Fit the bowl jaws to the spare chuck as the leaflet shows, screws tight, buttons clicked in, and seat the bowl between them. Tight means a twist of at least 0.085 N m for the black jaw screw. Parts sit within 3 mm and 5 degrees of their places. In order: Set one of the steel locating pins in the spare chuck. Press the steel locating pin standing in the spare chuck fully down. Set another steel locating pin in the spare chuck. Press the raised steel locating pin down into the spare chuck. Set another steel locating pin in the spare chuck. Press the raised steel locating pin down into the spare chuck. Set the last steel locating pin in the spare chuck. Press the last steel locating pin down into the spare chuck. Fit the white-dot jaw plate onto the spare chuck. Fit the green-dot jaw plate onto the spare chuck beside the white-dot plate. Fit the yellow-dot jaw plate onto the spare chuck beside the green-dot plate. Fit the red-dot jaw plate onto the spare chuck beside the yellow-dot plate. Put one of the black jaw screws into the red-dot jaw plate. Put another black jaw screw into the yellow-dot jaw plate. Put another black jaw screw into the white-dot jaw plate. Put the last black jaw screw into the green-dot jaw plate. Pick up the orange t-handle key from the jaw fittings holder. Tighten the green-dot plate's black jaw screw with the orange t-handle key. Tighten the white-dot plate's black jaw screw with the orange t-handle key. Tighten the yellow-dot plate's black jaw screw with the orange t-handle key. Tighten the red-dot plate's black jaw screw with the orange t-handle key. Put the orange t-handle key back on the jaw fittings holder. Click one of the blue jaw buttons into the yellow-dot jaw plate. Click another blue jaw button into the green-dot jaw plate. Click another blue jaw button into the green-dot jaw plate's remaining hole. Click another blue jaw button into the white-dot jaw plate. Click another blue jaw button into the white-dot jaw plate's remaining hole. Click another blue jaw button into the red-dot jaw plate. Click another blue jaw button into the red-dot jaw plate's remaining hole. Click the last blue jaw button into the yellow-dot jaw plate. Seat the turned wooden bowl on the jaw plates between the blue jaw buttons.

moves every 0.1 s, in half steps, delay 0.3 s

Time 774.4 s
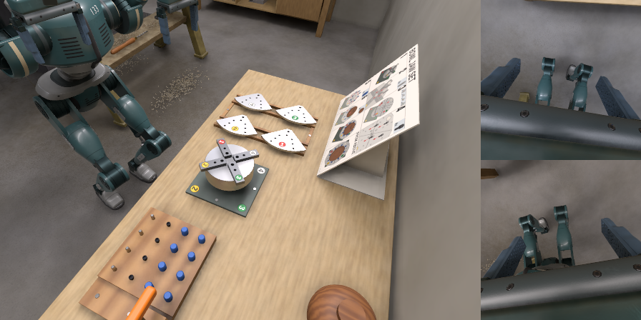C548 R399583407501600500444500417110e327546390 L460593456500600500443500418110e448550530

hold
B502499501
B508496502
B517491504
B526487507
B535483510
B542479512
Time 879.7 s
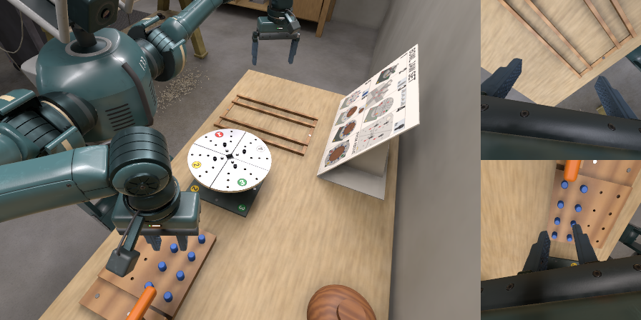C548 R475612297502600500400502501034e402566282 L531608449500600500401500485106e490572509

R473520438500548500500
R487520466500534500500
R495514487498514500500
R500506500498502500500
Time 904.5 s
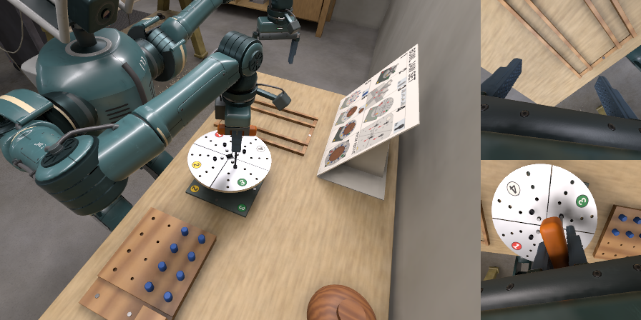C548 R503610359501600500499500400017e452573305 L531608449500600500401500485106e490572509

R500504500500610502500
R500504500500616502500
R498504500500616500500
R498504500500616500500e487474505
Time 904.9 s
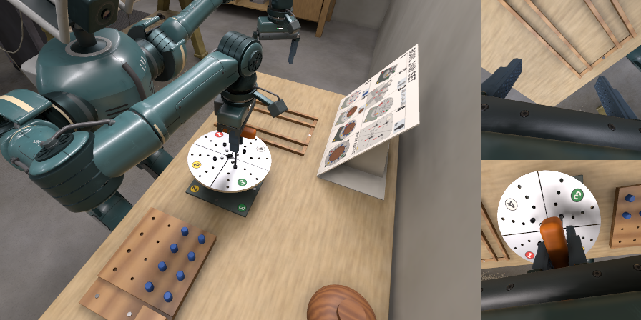C548 R503610359501600500450501413017e450569306 L530608449500600500401500485106e490572509

R498504500500616500500
R498504500500616502500
R498504500500616502500
R498504500502616500500e486472509
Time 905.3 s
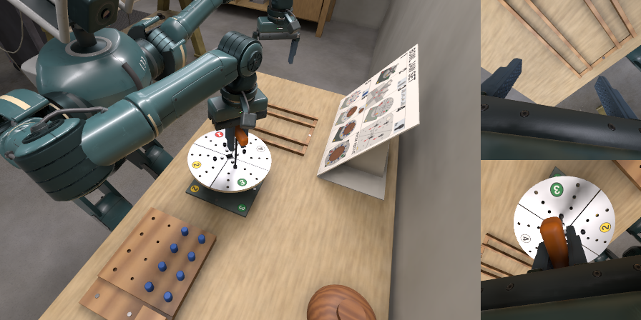C548 R503610359501600500406501467017e449566306 L531608449500600500401500485106e490572509

R498504500500616500500
R498504500500616500500
R498504500500616502500
R498504500502616500500e487472517
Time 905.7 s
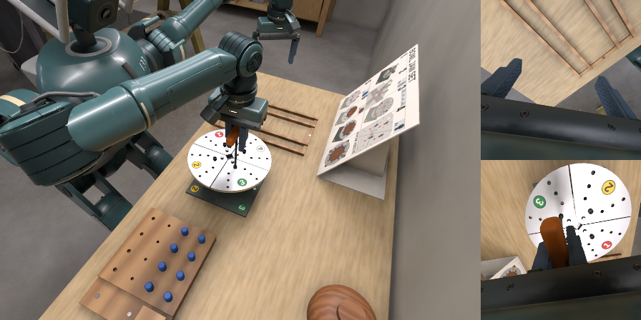C548 R503610359501600500412501547017e446561308 L530608449500600500401500485106e490572509

R498504502500616500500
R498504502500616500500
R500502502500616502500e487470523
R500502500502616502500
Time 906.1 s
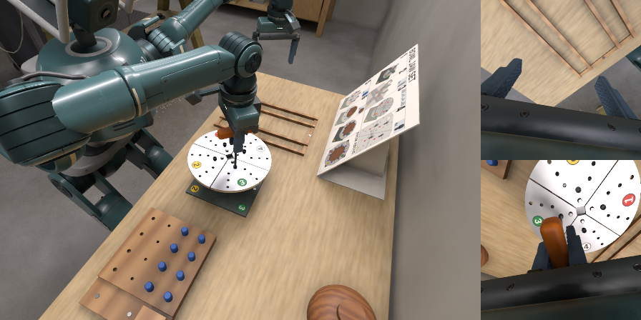C548 R502610359501600500474500597017e443555311 L530608449500600500401500485106e490572509

R500502502500616500500
R498502502500614500500
R498502502500614500500e485468534
R498502502502614500500
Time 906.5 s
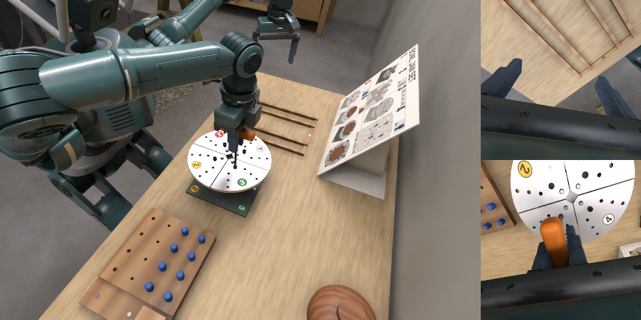C548 R503611359501600501554499584017e440549315 L531608449500600500401500485106e490572509

R498502502500614502500e490478529
R500502502500614502500e494488522
R500502502502614502500
R498500500502606500500
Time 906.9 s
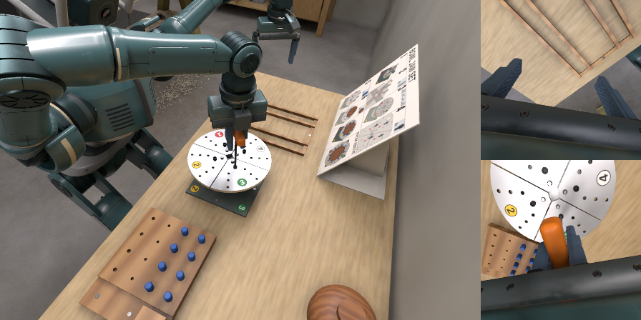C548 R503611359502600500598498518017e437543322 L530608449500600500401500485106e490572509

R498492500
R498486502500500502500
R498486502500444502500
R500494500500408500500
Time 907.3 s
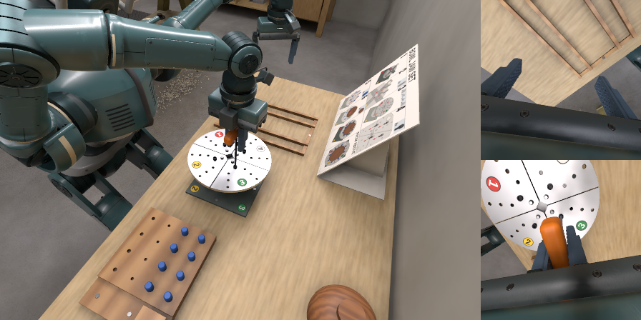C548 R503611359502600500584499445017e435539327 L531608449500600500401500485106e490572509

R502500498500390500500
R502500498500388500500
R500500500500388500500e514524470
R500500500500388500500
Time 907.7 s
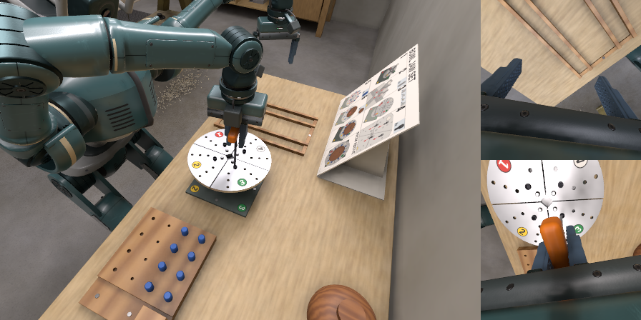C548 R502609359501600500599499486017e436541324 L531608449500600500401500485106e490572509

R500500500500388500500
R502502498500388500500
R500500498500388498500
R500500500500388498500e512526481
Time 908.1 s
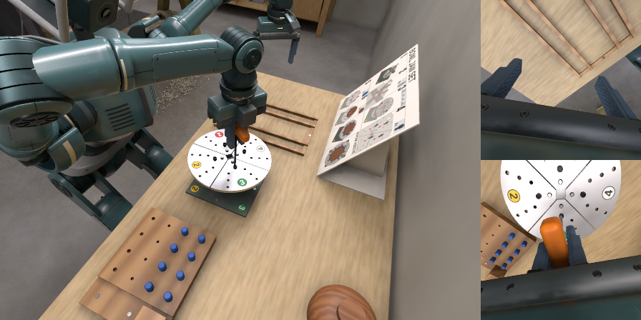C548 R502609359501600500578499562017e439547317 L530608449500600500401500485106e490572509

R500500500500388500500
R500502500498386500500
R500502500498386500500e512522489
R500500500500388500500e507514494
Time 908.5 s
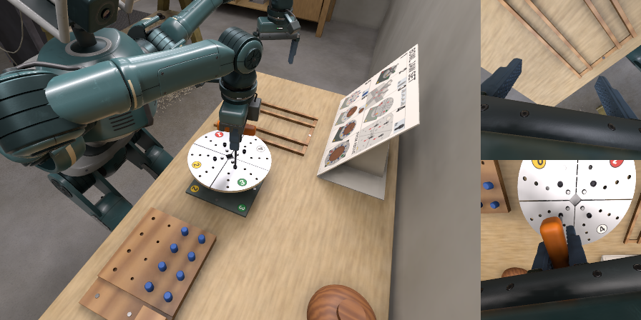C548 R502609359501600500510499600017e442553312 L531608449500600500401500485106e490572509

R500500500500388502500
R502500500500388500500
R500502500500388500500
R500500500500388500500e510522492
